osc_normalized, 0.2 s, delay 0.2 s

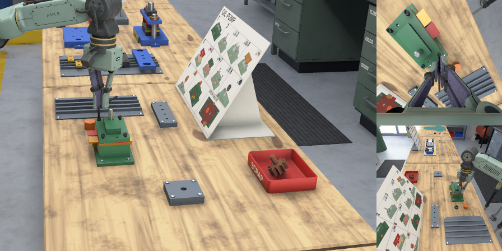R 649 101 106, -3 -1 -100, -74 67 2, 4. Base. Camera 388 -1304 668, 31 86 -40, 95 -32 4

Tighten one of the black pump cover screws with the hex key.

[0.010, -0.025, 0.000, -0.008, -0.007, -0.376, 1.00, 0.000, 0.000, 0.000]
